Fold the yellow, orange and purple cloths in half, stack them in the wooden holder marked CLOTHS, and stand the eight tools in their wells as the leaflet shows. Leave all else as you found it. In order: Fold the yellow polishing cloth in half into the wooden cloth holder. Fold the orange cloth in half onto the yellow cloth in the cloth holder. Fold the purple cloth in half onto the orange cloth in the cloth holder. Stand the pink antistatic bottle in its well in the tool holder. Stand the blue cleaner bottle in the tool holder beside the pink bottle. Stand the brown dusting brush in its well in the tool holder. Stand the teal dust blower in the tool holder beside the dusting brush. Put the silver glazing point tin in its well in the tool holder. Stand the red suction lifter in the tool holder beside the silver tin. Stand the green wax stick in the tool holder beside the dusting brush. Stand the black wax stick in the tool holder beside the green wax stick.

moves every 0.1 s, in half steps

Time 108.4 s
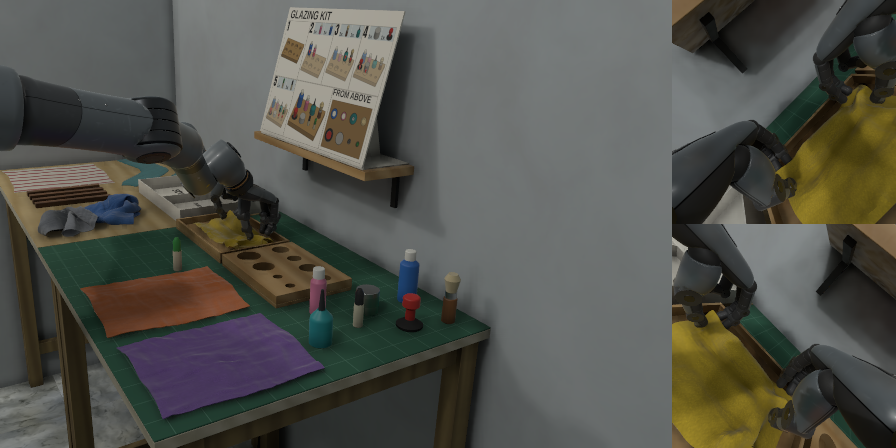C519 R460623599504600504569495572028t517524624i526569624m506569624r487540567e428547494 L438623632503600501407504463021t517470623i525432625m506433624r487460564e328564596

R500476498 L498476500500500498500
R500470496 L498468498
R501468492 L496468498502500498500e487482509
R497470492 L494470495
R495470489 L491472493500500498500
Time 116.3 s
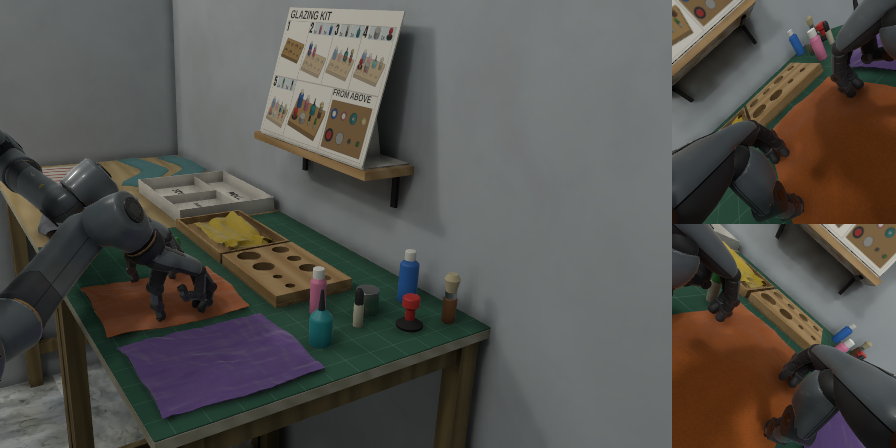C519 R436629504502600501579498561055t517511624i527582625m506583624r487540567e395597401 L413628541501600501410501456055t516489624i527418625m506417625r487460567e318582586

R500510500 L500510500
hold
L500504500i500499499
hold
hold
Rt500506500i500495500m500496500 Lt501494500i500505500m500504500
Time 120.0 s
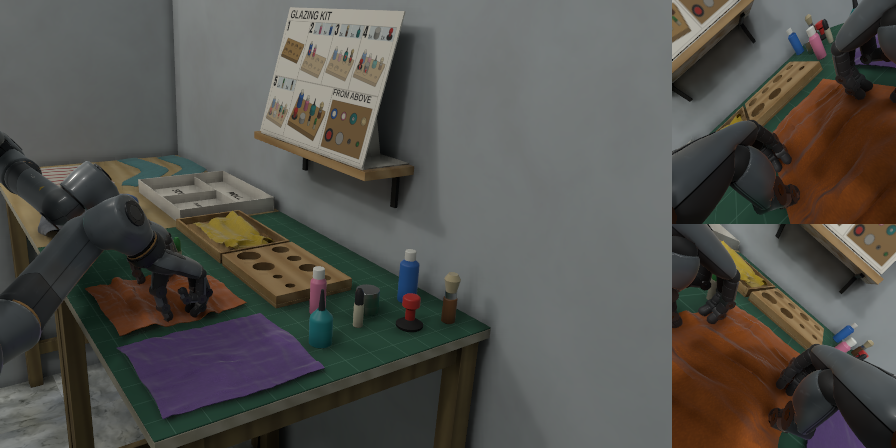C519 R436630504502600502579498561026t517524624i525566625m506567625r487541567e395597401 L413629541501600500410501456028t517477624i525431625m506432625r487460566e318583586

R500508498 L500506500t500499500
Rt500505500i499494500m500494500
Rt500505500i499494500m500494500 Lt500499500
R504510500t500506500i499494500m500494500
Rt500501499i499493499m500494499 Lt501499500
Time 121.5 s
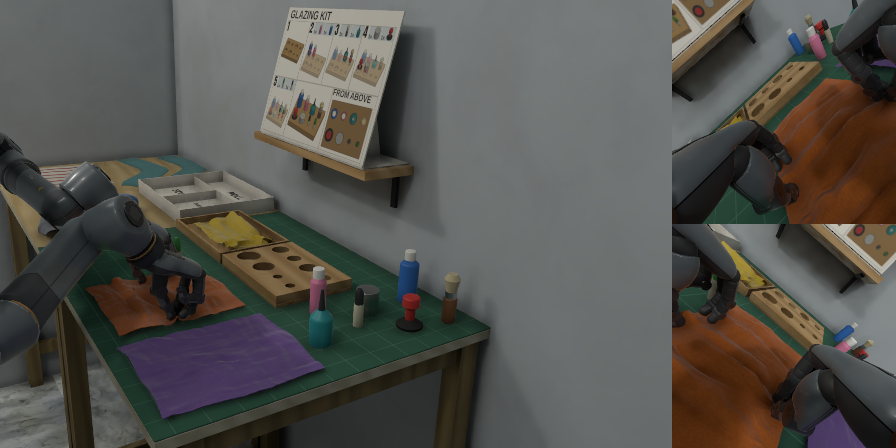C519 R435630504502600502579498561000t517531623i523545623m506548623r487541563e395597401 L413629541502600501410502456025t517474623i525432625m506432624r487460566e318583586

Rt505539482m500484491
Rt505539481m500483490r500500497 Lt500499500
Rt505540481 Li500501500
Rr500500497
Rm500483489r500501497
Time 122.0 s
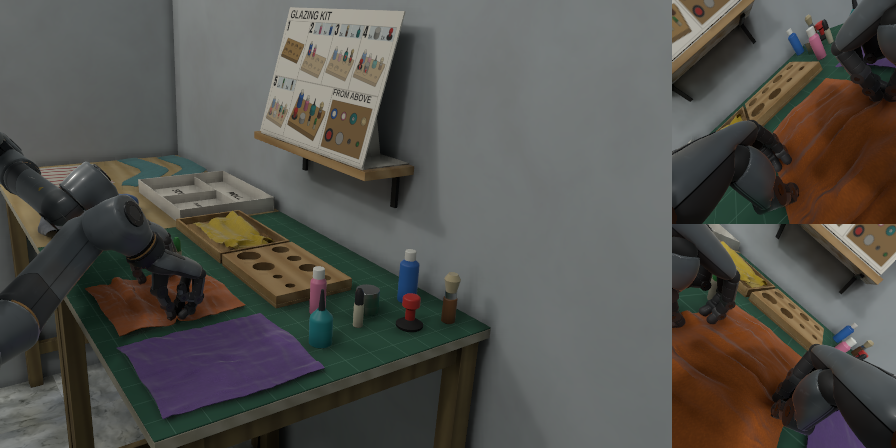C519 R436630504502600502579497561000t517531623i523545623m506547623r487541559e395597401 L413629541501600501410502456026t517474623i525432625m506432624r487460566e318583586

L502504500
hold
Rr500501499
hold
Rm500483489r500501499 Lt500500501
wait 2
Rt505540481 L502504502
Lt500501500
Li500499500
Lt500501499
Rt505540480
hold
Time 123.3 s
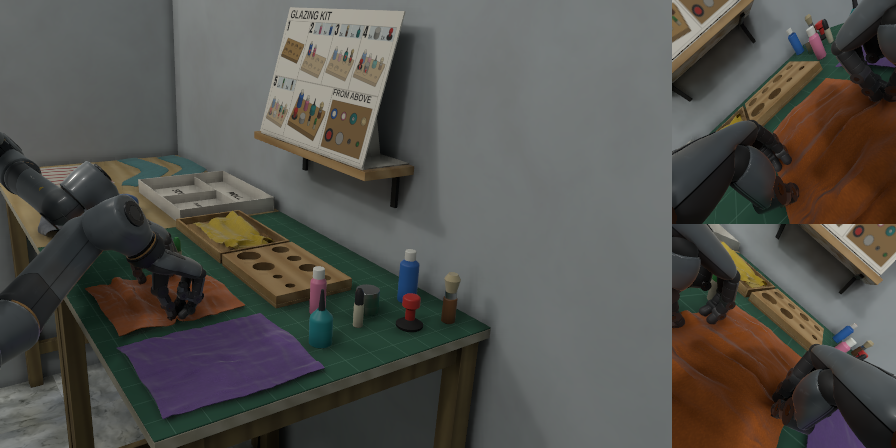C519 R436630504502600502579497561000t517532623i523546623m506546624r486543556e395597401 L413629541501600500410501456026t517475623i525432625m506432624r487460566e318583586

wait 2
Lt499504500i500496500m500497500
L502504500m500496500
Lt499505500i500495500
hold
Li500496501m500498501
Lt500504501
Lt500502501
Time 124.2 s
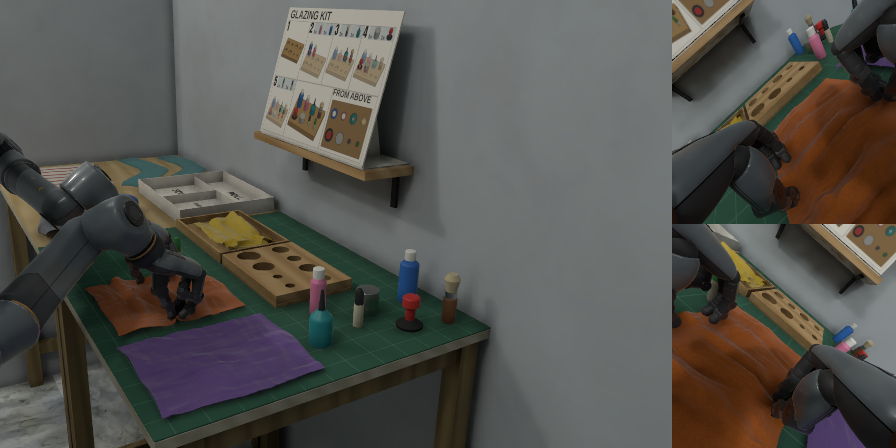C519 R436630504502600502579497561000t517532623i523546623m506546624r486543556e395597401 L413629541501600501410502456033t516478623i526429625m506428625r487460566e318583585

Lt501496500i500501500m500502500r500500499
Lt501491499i500504499m500504499r500500497
Lt502482496i499509498m500509497
Lt503470490i499515496m500514495r500500497
Lt504465485i499518495m500517494r500500497
Lt503475488i499515495m500513495r500500497
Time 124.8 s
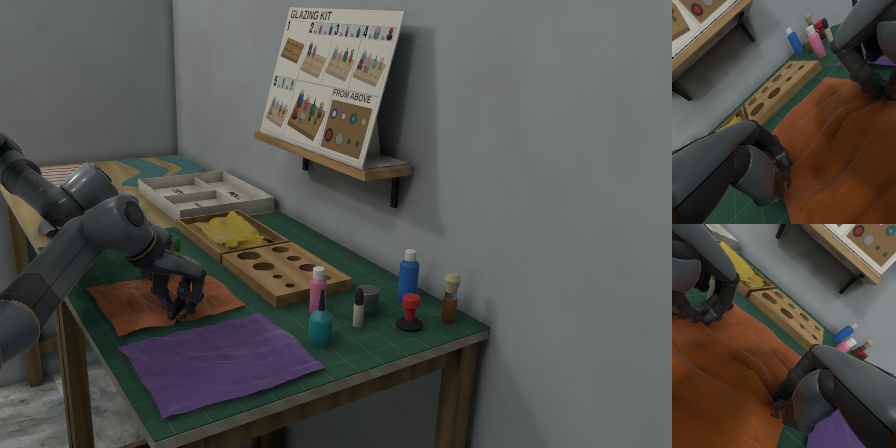C519 R436630504502600502579497561000t517532623i523546623m506546623r486543556e395597401 L413630541501600501410501456000t518452616i525440622m506443620r487460562e318583585

Lt502484492i499513496m500510497r500500497
Lt503485493i499514496m500509497r500500497
Lt503484492i499515495m500510496
Lt503482491i499516494m500511495r500499498
Lt503481490i499517493m500512495r500499498
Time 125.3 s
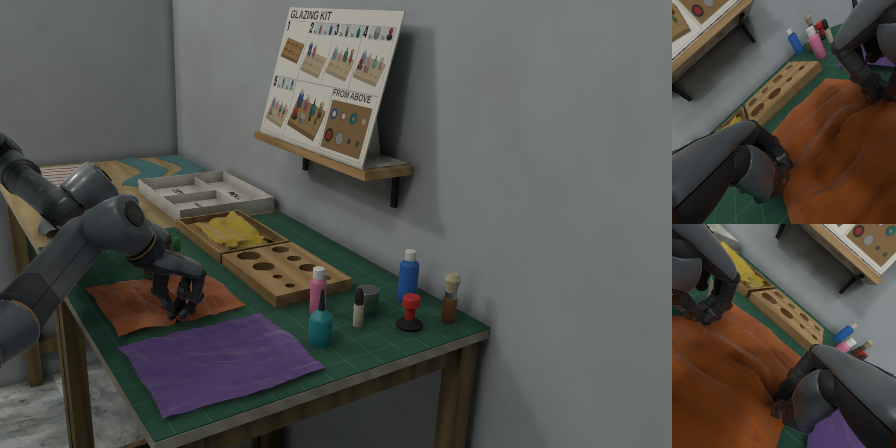C519 R436630504502600502579497561000t517532623i523546623m506546624r486543556e395597401 L413629541501600501410501456000t518449617i525441623m506446621r487459558e318583585

hold
Li498518493m500511495r500499499
Lt503481489m500511494
Lt503480489i498519492m500512494r500499499
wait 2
Lt503479488i498520492m500512494
Lm500513493
hold
L500506502t504477487i498520491m500513493
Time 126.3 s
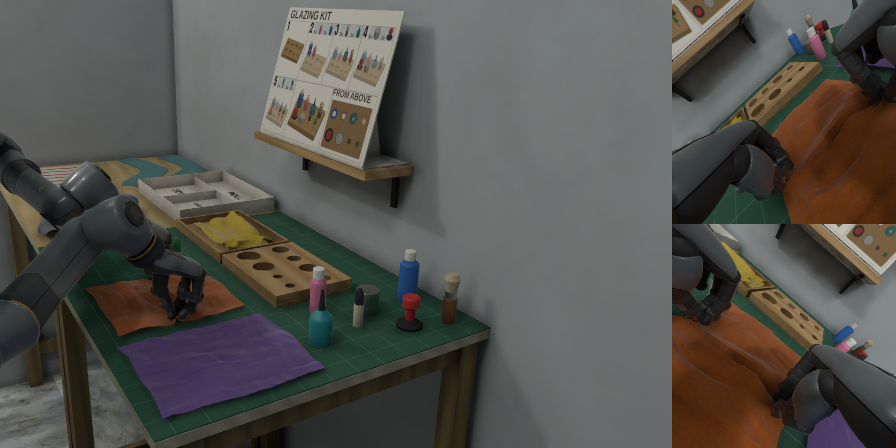C519 R436630504502600502579497561000t517532623i523546623m506546624r486543556e395597401 L413629541502600501410502456000t518450619i524442625m506448622r486457556e318583586

hold
Li498521491
Lt504477486m500514492
hold
R502508498 L500506500t504476486
R502506498 L500504500
R502502498 L502500500
R502494498 L502496500t504476485i498522490
R502488498 L502490498m500515492
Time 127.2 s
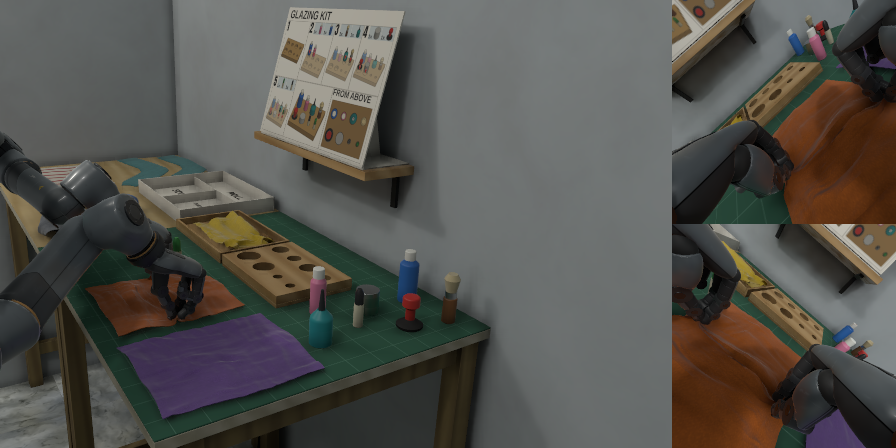C519 R436629503502600502579498561000t517532623i523547624m506545623r486543556e395597401 L413628541501600500410501456000t518449619i524443625m506449623r486457556e318583586

R502482498t505540480 L502486496
R502480498 L502484496t504476485
R502480498 L502482496m500514491
R502480498t505540480 L502480498i498522490
R504480498 L502482498
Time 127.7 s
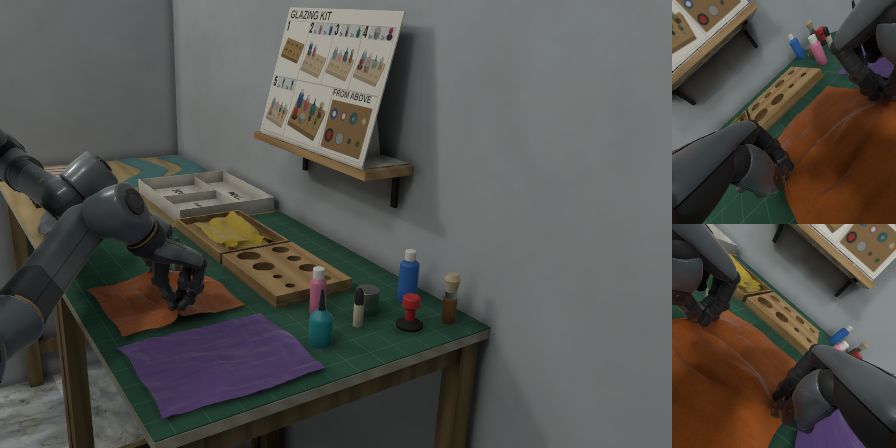C519 R436624503502600502579498561000t517532623i524548624m506544623r486543556e396597401 L414624540501600501410501456000t518449619i524443625m506450623r486457556e320582586

R504480498 L502482496
R504480498i498479489 L500482496
R504482498 L500480496t504475485
R504482496 L502480496
R504482496 L502482496
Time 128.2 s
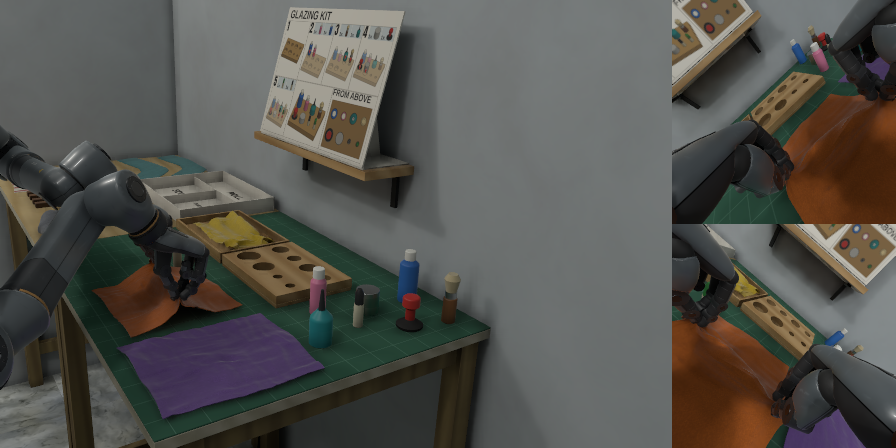C519 R437619502502600502579498561000t517532623i524548624m506544623r486543556e398597402 L414619539501600501410501456000t518449619i524443625m506450622r486457556e322582586

R506482499 L500484496
R504486498 L500486496e508492505
R502492498 L500490498
R502496500 L500494500
hold
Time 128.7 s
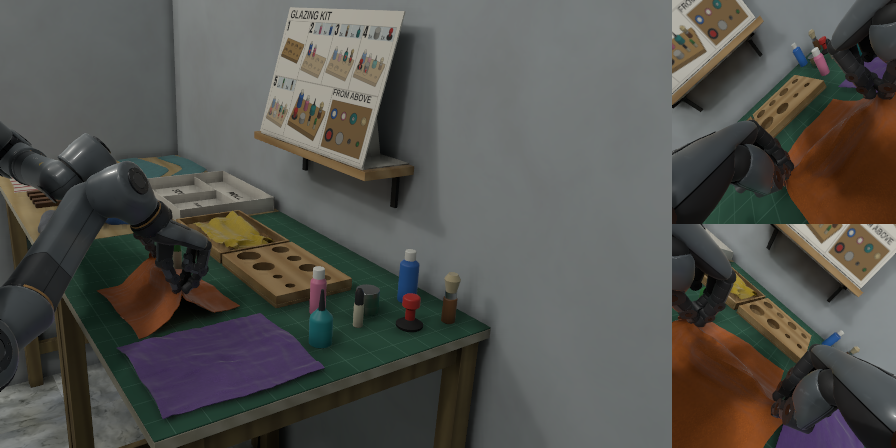C519 R439616502502600502579498561000t517532623i524548624m506544623r486543556e399597402 L414615538501600501410501456000t518449619i524443625m506450623r486457556e323581587

hold
hold
R500502500 L502504500
R502504500 L504508500500502500500
R502508498 L506512501500506500500
R504510498 L508516503500506500500
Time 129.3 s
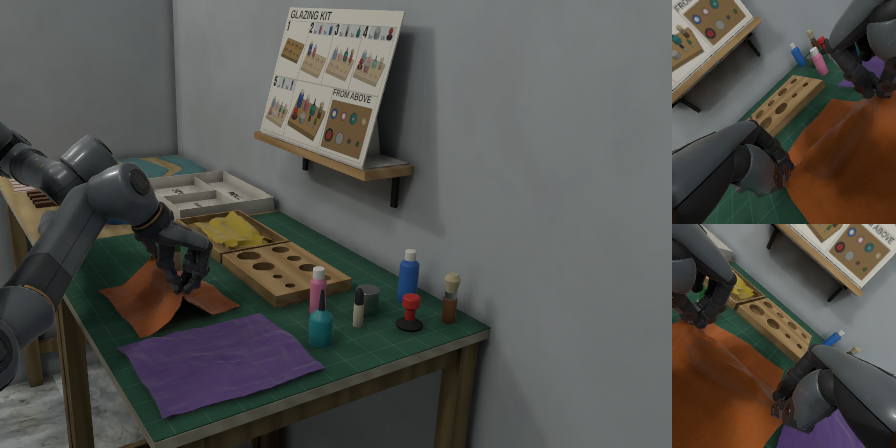C519 R439616502502600502579498561000t517532623i524548624m506544623r486543556e399597402 L415617539501600501409501458000t518449619i524443625m506450623r486457556e323581587

R504512500 L508520503500506500500
R504512500 L508522503500506498500
R504512500 L508520503500506498500
R504512500 L508520501500506500500
R504512500 L506522501500504500500
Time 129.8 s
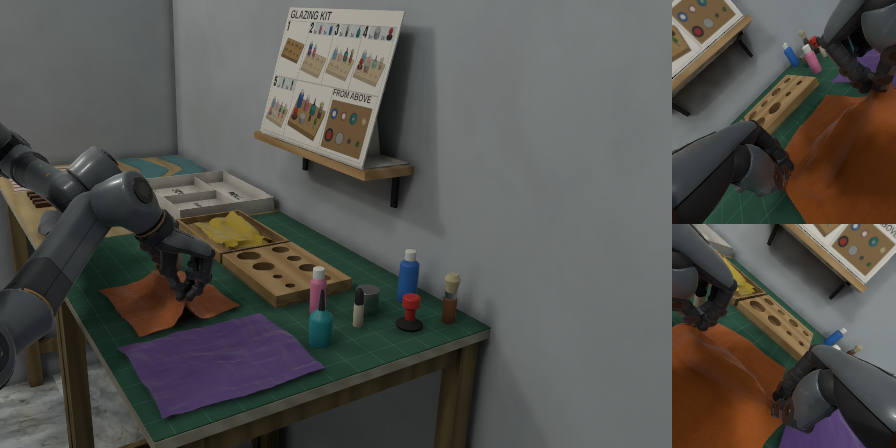C519 R440620502502600502579498561000t517532623i524548624m506544623r486543556e398597402 L418622539501600501407502463000t518448619i524443625m506450622r486457556e322581586

R504512500 L506522501500504498500
R504512500 L506520501
R502512500 L504518500500502498500
R502508500 L504516500500502498500
R502504500 L502510500
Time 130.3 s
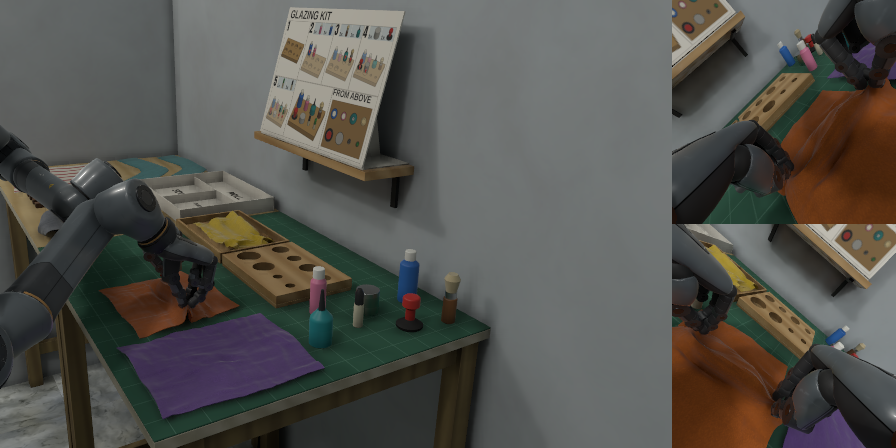C519 R441623502502600502579498561000t517532623i524548624m506544623r486543556e398597402 L419627539503600501406503466000t518448619i524443625m506450622r486457556e322582586

R500502500 L500506500
L500506502500500500500
R500500500 L498504502
hold
Lt504476485m500513492
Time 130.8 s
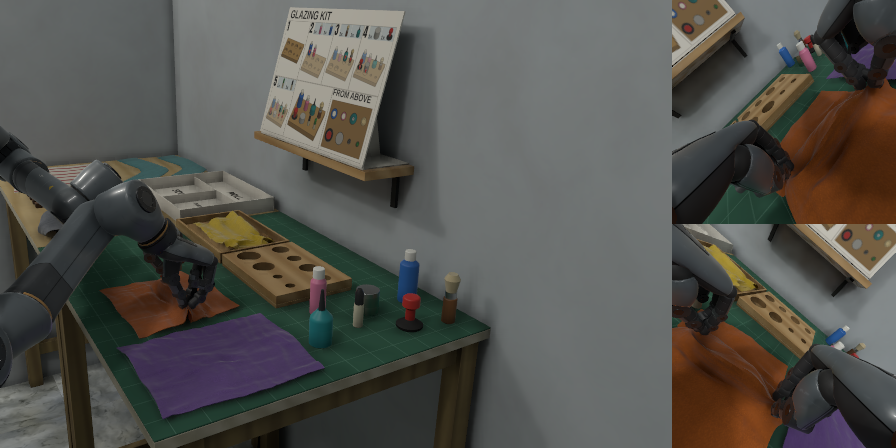C519 R441623502502600502579498561000t517532623i524548624m506544623r486543556e398597401 L419628539504600501406504466000t518448619i524443625m506451622r486457556e322582586

L500504502t502488493i499514494m500505496r500501503
Lt499511502i500497499m500490501r500501505
Lt499527504i501487500m500480502r500504507
Lt498532505i501486500m500477503r500502507
Li501487499m500483502r500500506
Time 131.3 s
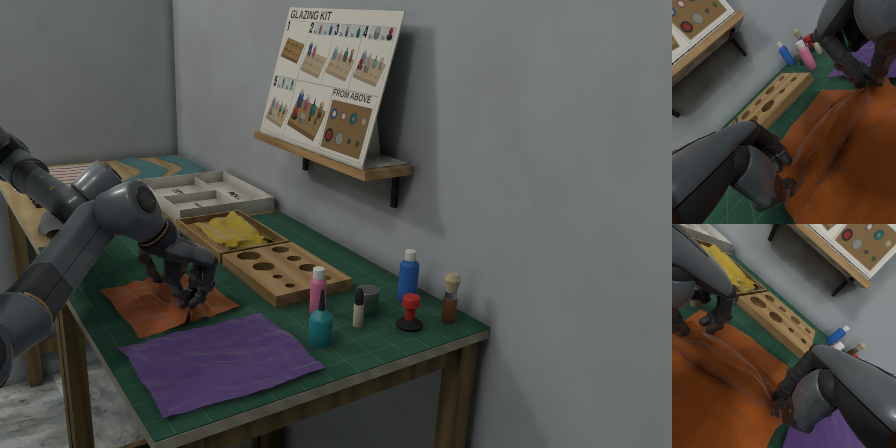C519 R441623502502600502579498561000t517532623i524548624m506544623r486543556e398597401 L419628540503600501406504466026t517473623i526430625m506431624r487461564e321582586

Lt499510501i500495500m500494501r500499504
Lt500502500i500500499
Lt500499500i500502500m500501500
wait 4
L498494500
L496488498
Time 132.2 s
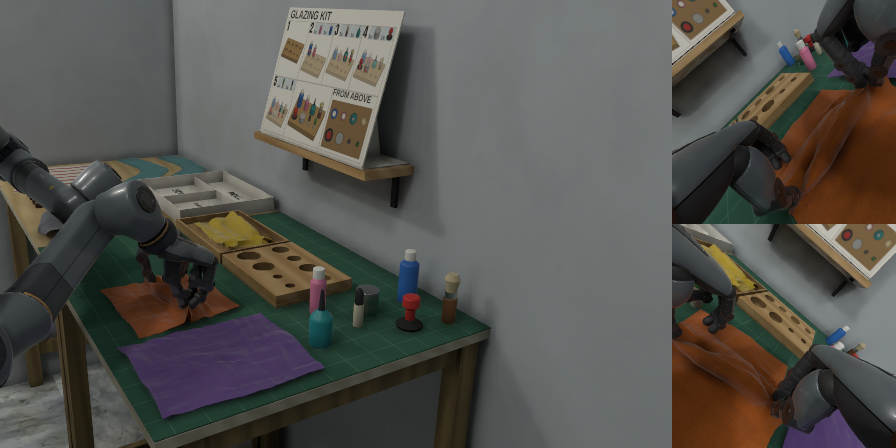C519 R441623502502600502579498561000t517532623i524548624m506544623r486543556e398597401 L419628539503600501406503466032t517478624i526429624m506428625r487460567e321582586

L496486498
L496486498
hold
hold
L500500500
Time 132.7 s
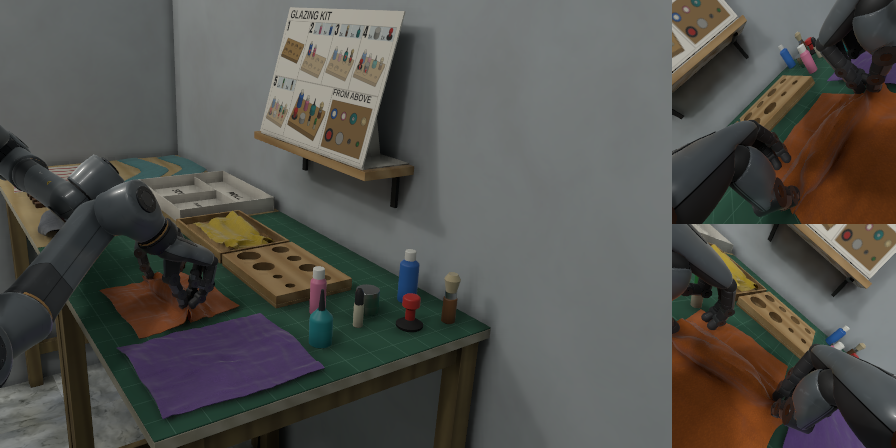C519 R441623502502600502579498561000t517532623i524548624m506544623r486543556e398597401 L418625539503600501406504466032t517478624i526429624m506428625r487460567e321582586

hold
hold
hold
L500504500
L498508500500498498500
L498512500500496498500
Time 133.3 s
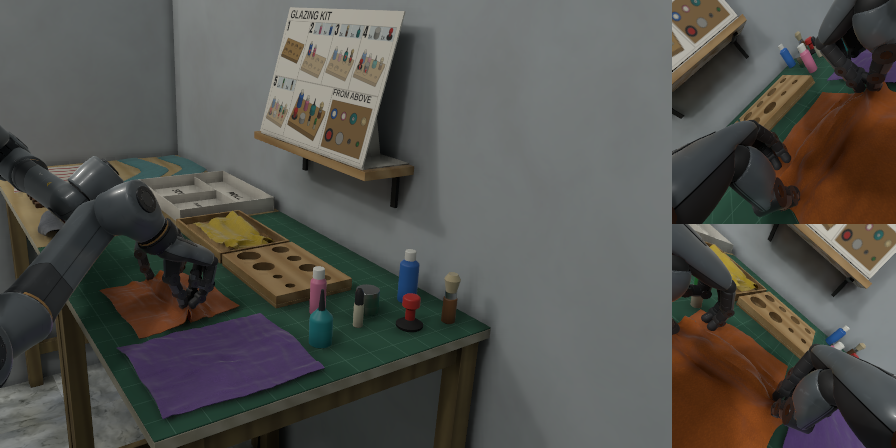C519 R441623502502600502579498561000t517532623i524548624m506544623r486543556e398597401 L418626539504600501406504466032t517478624i526429624m506428625r487460567e321582586

L498514500502496498500e498504498
L498514498502496496500e500502500
L498510498e496504498
L498506500
hold
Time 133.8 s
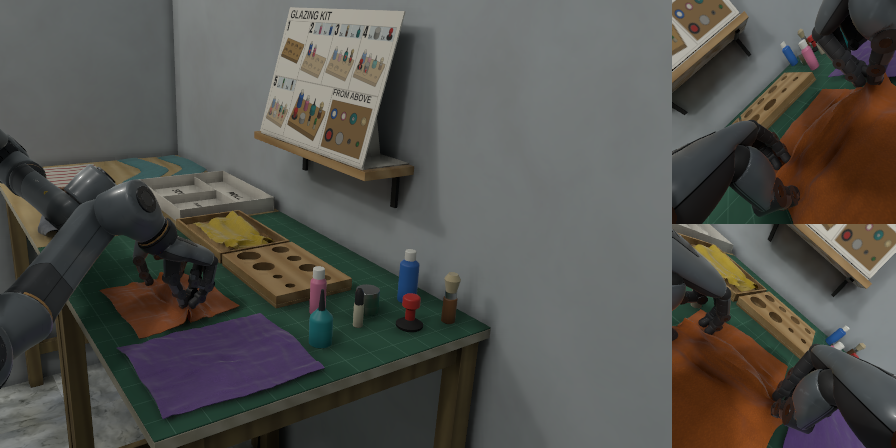C519 R441623502502600502579498561000t517532623i524548624m506544623r486543556e398597401 L418629539506600502407506463032t517477623i526429624m506428625r487460567e320583585

hold
hold
Lt500496500i500504500m500505500
hold
Li500504500m500505500
Lt500495500i500504500m500505500
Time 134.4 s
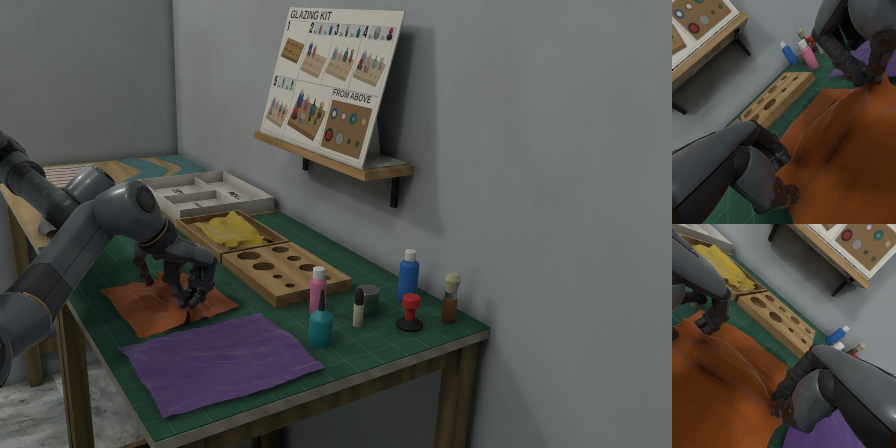C519 R441623502502600502579497561000t517532623i524548624m506544623r486543556e398597401 L418629539506600502407506463026t516476624i525433624m506434625r487460567e320583585

Li500504500m500505500
Lt500494500i500504500m500505500
Lt501493500i500504500m500505500
Lt501492499i500504500m500505500
Lt501491499i500504500m500505500
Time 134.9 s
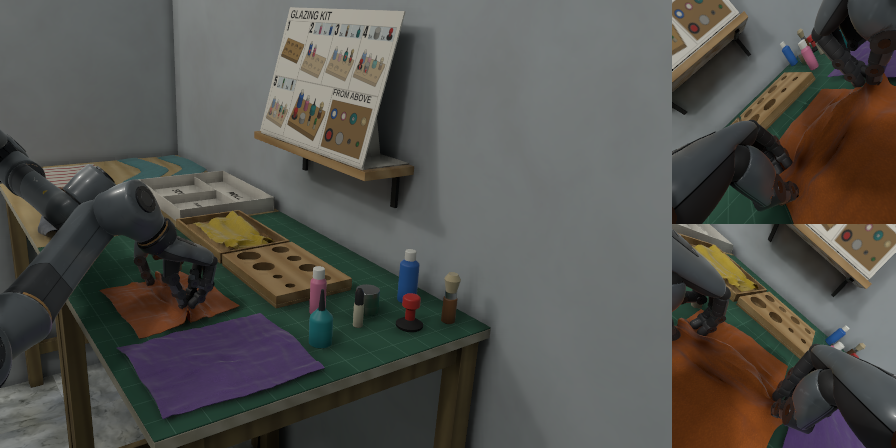C519 R441623502502600502579497561000t517532623i524548624m506544623r486543556e398597401 L418629539505600502407506463016t516473624i525439624m506441625r487460567e320583585

Lt500491499i500504500m500506500
Li500504500m500506499
Lt500493499i500504500m500506499
Lt501493499i500505500m500505500
Lt501493499i500505500m500505500
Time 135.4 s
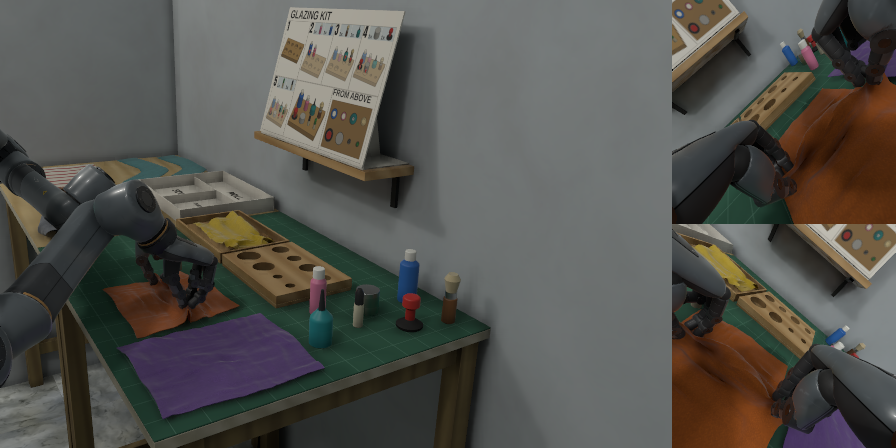C519 R441623502502600502579497561000t517532623i524548624m506544623r486543556e398597401 L418629539506600502407506463005t516468624i524445625m506448625r487460567e320583585

Lt501492500i499505500m500505500
Lt500497499i499506499
Lt501495499i499506499m500502499
Lt502479493i499510496m500510494r500500498
Lt504464485i499516492m500517490r500500497
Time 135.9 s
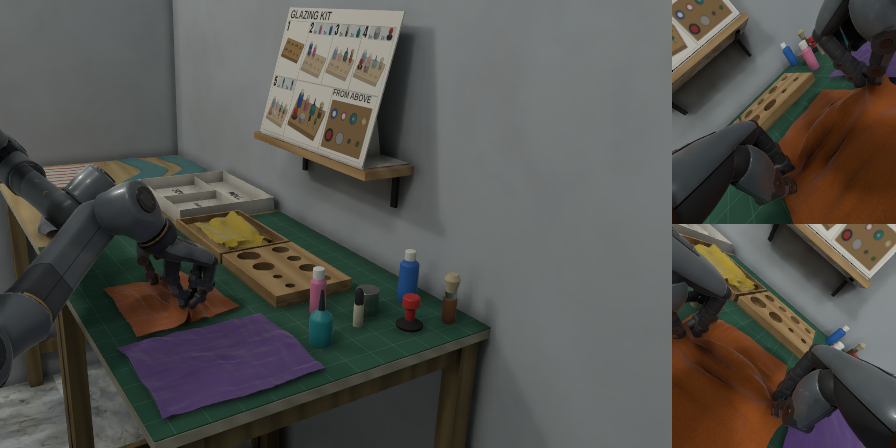C519 R441623502502600502579498561000t517532623i524548624m506544623r486543556e398597401 L418629539506600502407506463001t516467625i524449625m506450626r487460566e320583585

Lt506455477i498521489m500522486
Lr500500497
Lr500500497
Lr500500497
Lr500500497
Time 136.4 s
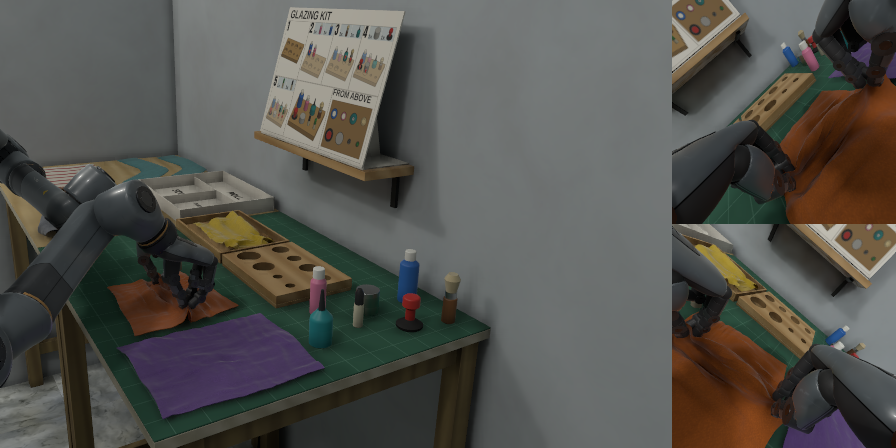C519 R441623502502600502579497561000t517532623i524548624m506544623r486543556e398597401 L418628539506600502407507463000t517464624i524448625m506449626r487460561e320583585

Lr500500497
hold
Lr500499498
Lr500499498
hold
Lr500499499
hold
Lr500499499
Lr500499499
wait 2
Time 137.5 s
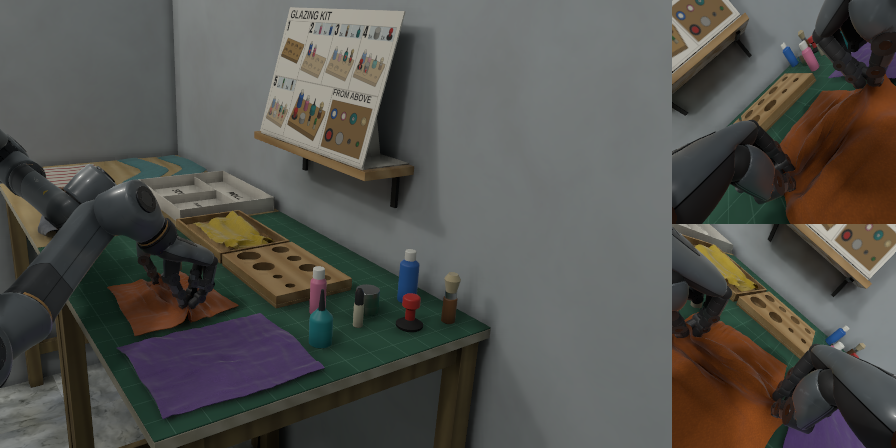C519 R441623502502600502579497561000t517532623i524548624m506544623r486543556e398597401 L418628539506600502407507463000t517464624i524448625m506449626r486457556e320583585

R500498500 L500502502
R500494500500498500500 L500496502500498502500
R502488500 L500486500
R502484500500496500500 L500476498498498502500
R500484500 L502470496498498504500
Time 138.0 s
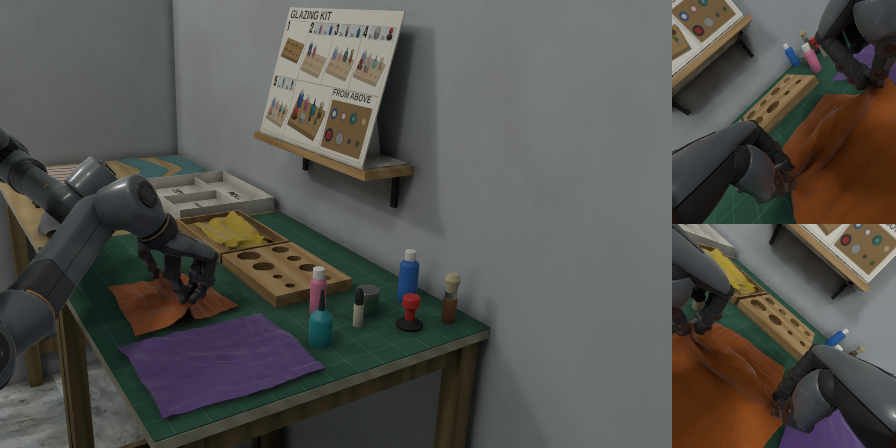C519 R441620502502600502578497563000t517532623i524548624m506544623r486543556e399596401 L418625539505600501408505462000t516464624i524448625m506449626r486457556e321583585

R500484500500496500500 L502470496
R502484500 L502470498500498502500
R502484498500496502500e516494498 L502472498500498502500
R500482498500496502500 L502472498500498502500e515492506
R500484498500496500500 L502472498500498502500
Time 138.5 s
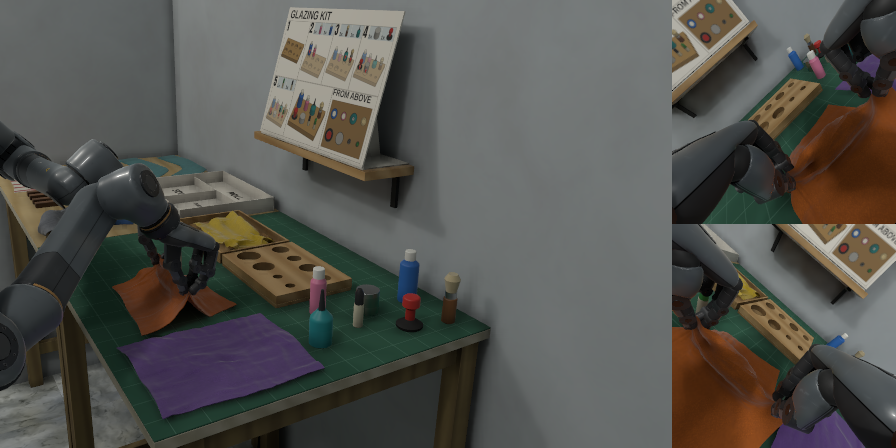C519 R441616502501600502575498566000t517533623i524548624m506544623r486543556e402595401 L419617538503600501408503460000t516464624i524448625m506449626r486457556e325582586

R500488500 L500478498
R502492500498498500500 L500486498500500502500
L500492500
R500498500
hold
hold
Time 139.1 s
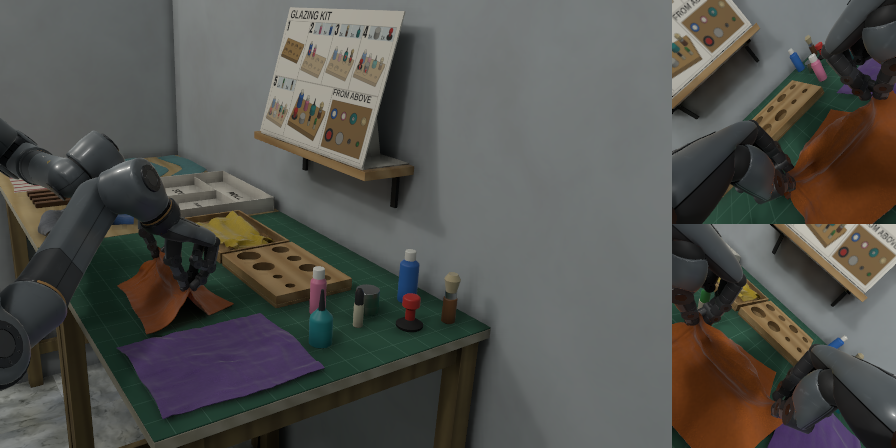C519 R442614502501600501575498567000t517533623i524548624m506544623r486543556e403595401 L419614538502600501408502460000t516464624i524448625m506449626r486457556e327581586

R500498500 L500498500
R500496500 L500496500
R502492500 L502490498
R502486500 L502486498
R504480500500498500500 L504480500
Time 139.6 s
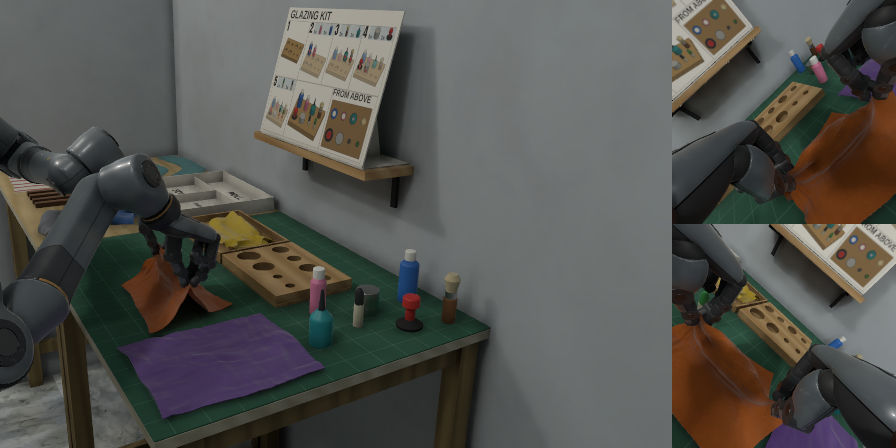C519 R442612502501600501574499567000t517533623i524548624m506544623r486543556e404595402 L419612538501600501408502460000t516464624i524448625m506449626r486457556e327581586

R504478500 L506476501498500502500
R506474503500498502500 L506472501
R510470503 L508468501
R511466505 L510464503500502500500
R511462507498498500500 L513460506
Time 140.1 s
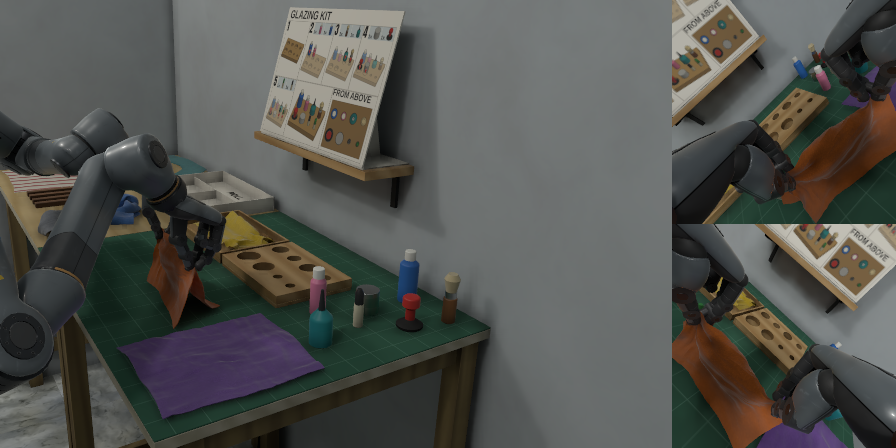C519 R444604503500600501573499568000t517533623i524548624m506544623r486543556e408594405 L421603538501600500408501461000t516464624i524448625m506449626r486457556e331579587

R515460508 L515458506500502502500
R519460508500498502500 L517458508e527480507
R521462510500496502500 L521460510
R523462515 L523462515
R526460519500498500500 L526460517
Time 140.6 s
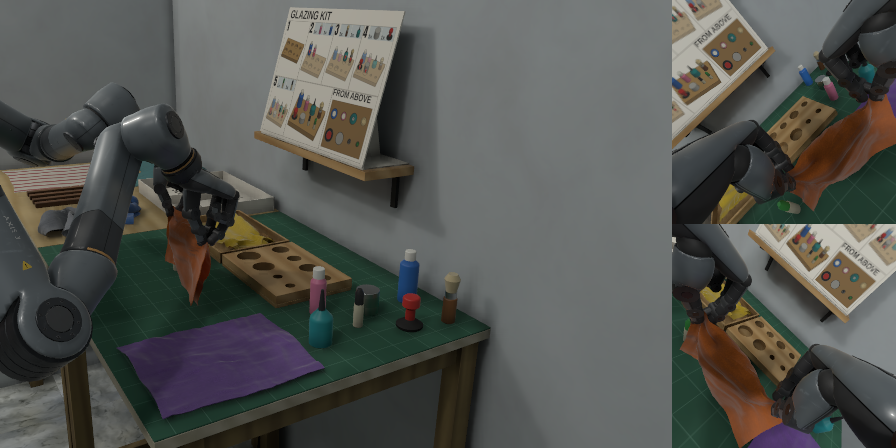C519 R450593506500600500572500570000t517533623i524548624m506544623r486543556e417593413 L427592541500600500408500461000t516464624i524448625m506449626r486457556e338575588

R530462521500498500500 L530460521500502500500
R534462522500498500500 L534462524
R536466524500498500500 L536466524
R538470524500498498500 L537468526
R536474524500498498500 L537474526500502498500
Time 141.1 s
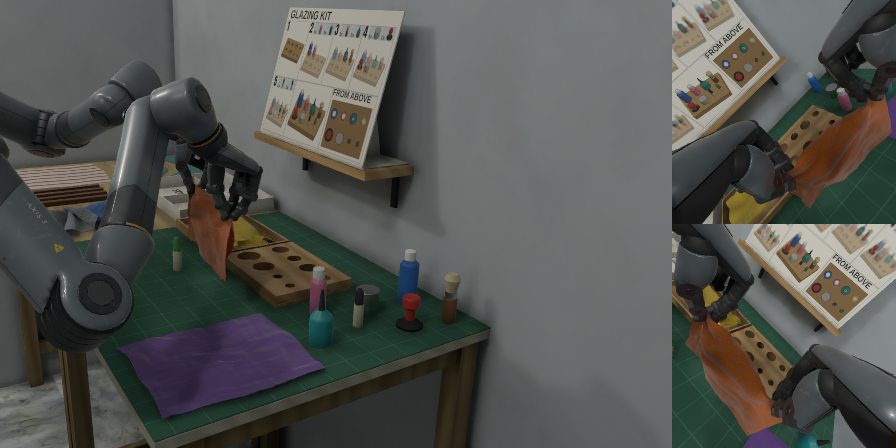C519 R459584513500600500570500571000t517533623i524548624m506544623r486543556e426589423 L436583548500600500407500462000t516464624i524448625m506449626r486457556e344570589

R533480526 L534480524
R529486525500498500500 L530486523
R525490529 L525490531
R520492536 L520492538
R513494546 L513494546
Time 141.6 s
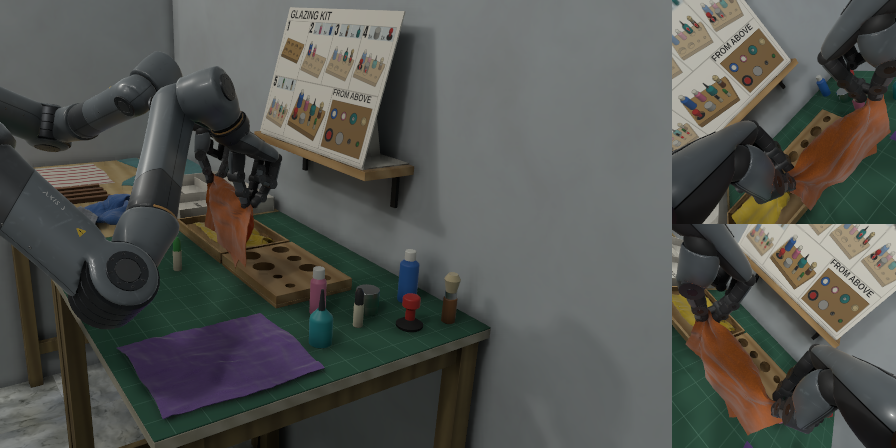C519 R466580521500600500570500572000t517533623i524548624m506544623r486543556e432585431 L443579556500600500407500463000t516464624i524448625m506449626r486457556e347567589

R508494553 L508496553
R504496559 L504496559e480486516
R500496558 L499496560
R494496556 L494496556
R488496553 L488498553
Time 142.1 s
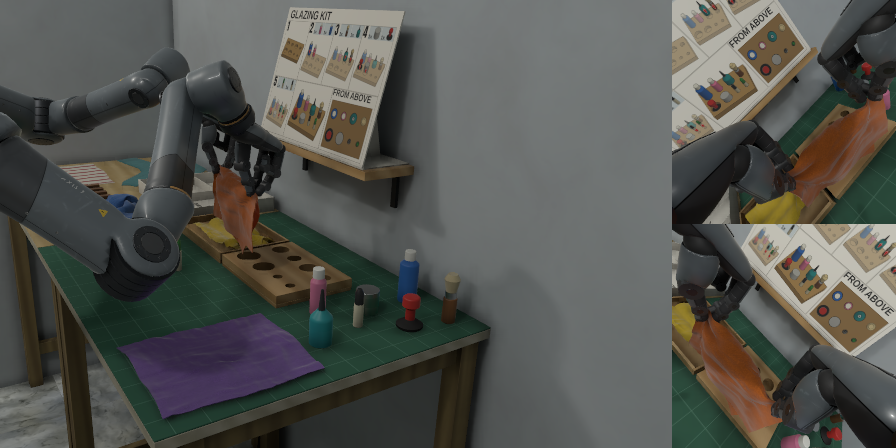C519 R466579537500600500570500572000t517533623i524548624m506544623r486543556e436582444 L443578572500600500407500463000t516464624i524448625m506449626r486457556e341564593

R485498549 L485500549
R481500544 L483500542
R481502542 L481502542
R479504542 L479506542
R477506544 L477506544
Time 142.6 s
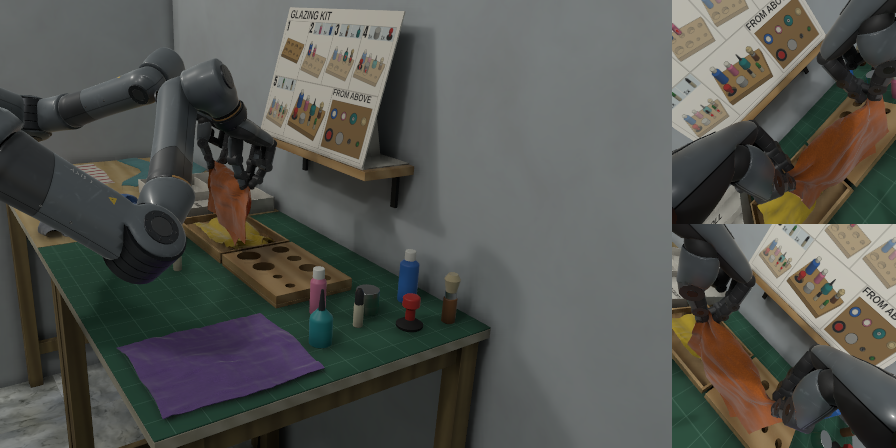C519 R461580549500600500570500572000t517533623i524548624m506544623r486543556e436580454 L438579584500600500407500463000t516464624i524448625m506449626r486457556e333563596

R477506544 L475508544
R475506544 L475508544
R475508544 L475510544
R475508544 L475510545
R473508543 L475510544
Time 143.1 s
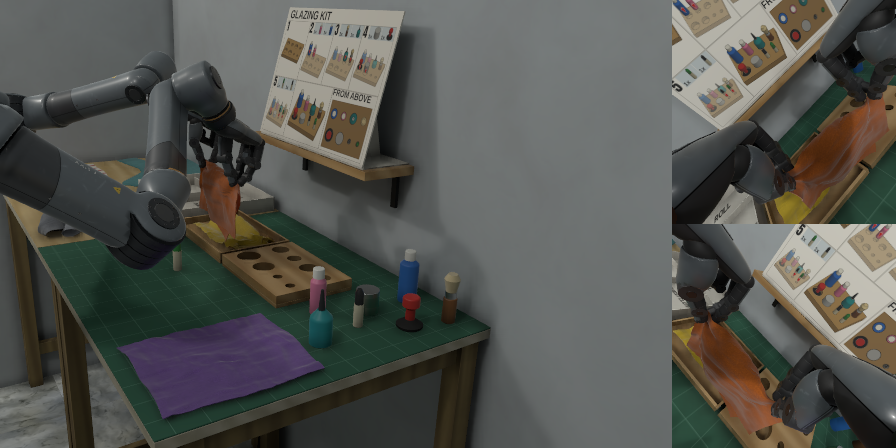C519 R454582561500600500570500572000t517533623i524548624m506544623r486543556e433578463 L431582596501600500407501463000t516464624i524448625m506449626r486457556e323563597

R473506543 L473508543
R473506541 L473508543
R473506541e493488529 L473506541
R473506539e495486528 L473504539
R474504537e502480522 L474506537
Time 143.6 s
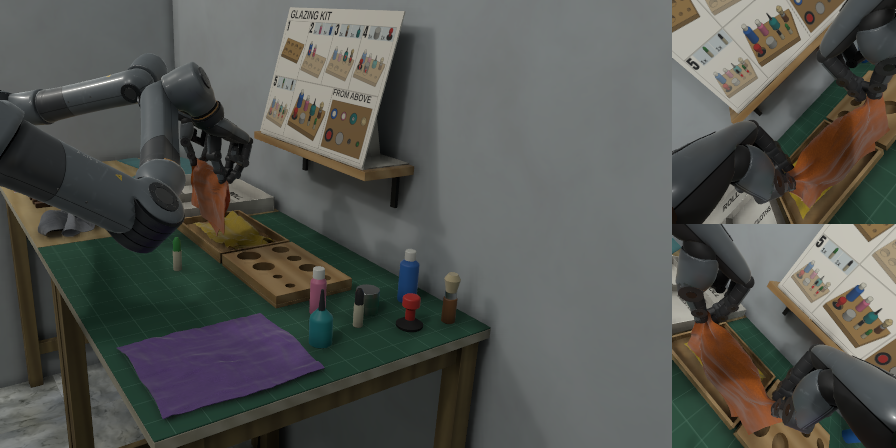C519 R446584572500600500570500572000t517533623i524548624m506544623r486543556e431575472 L423584607501600500407501463000t516464624i524448625m506449626r486457556e314561598

R476504534e506476519 L476506536500500502500
R481504530e504480519 L481504530
R483504528e504480517 L483504526e480490502
R483504522e505480513 L485504523
R486502519e505482511 L488502521
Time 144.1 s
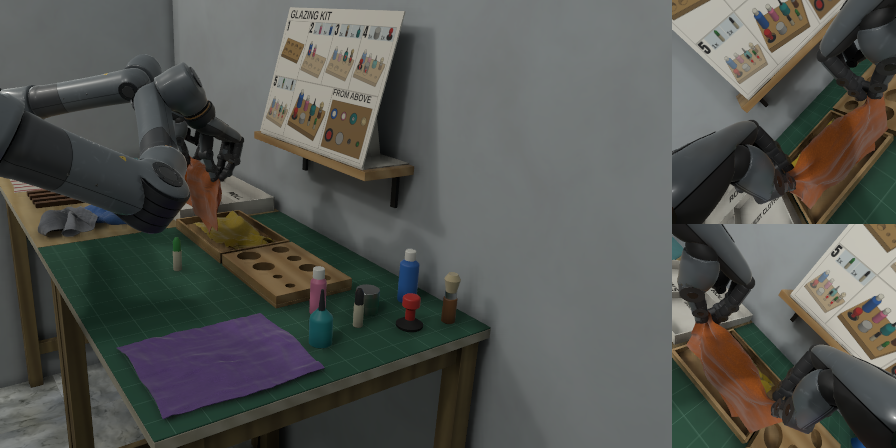C519 R441585580500600500570500572000t517533623i524548624m506544623r486543556e432569477 L418585615500600500407500463000t516464624i524448625m506449626r486457556e308559598

R490502515e505484509 L488502515
R493502511e506486505 L491502511
R495502508e506486503 L495500508
Re508488501 L498500504
R500500502
